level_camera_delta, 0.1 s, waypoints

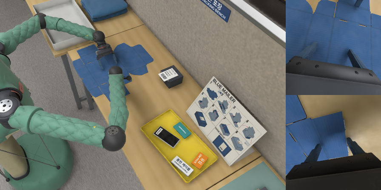R -158 1402 1092, -4 100 6, 49 7 -87, 84. L -229 1402 1346, 32 76 -56, -87 0 -50, 100. Base. Camera 1421, 1 79 61, 100 -1 0

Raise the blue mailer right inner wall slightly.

R505490495500501500472 L500496500500501500500 B500500500
